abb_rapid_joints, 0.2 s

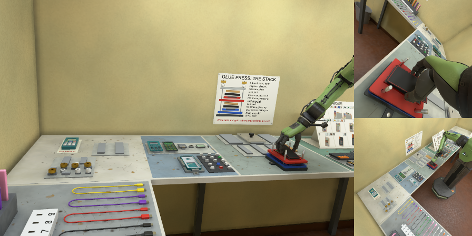R joints -54 67 129 -36 50, 271 -325 72, 3 -13 -99, 97 26 -1, 55, tips 15 12 125, 24 82 126, 6 82 125, -10 42 59. Torso joints 767. Base. Camera 775 914 478, 3 -97 -23, -100 -5 7
MoveAbsJ [-54.1,66.6,128.6,-35.6,49.9], vmax, fine, tool0;
g_MoveTo 54.9;
Set_thumb [14.6,12.2,124.7];
Set_index [23.8,82.1,125.6];
Set_middle [6.5,82.2,125.4];
Set_ring [-10.3,42.3,58.8];
Set_torso [767.3];
Set_base [0.0,0.0,0.0];

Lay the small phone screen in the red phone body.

MoveAbsJ [-54.2,67.1,128.7,-35.7,50.3], vmax, fine, tool0;
g_MoveTo 40.4;
Set_thumb [14.6,18.2,124.5];
Set_index [23.0,79.2,125.4];
Set_middle [6.4,79.3,125.5];
Set_ring [-10.3,42.3,58.7];
Set_torso [763.4];
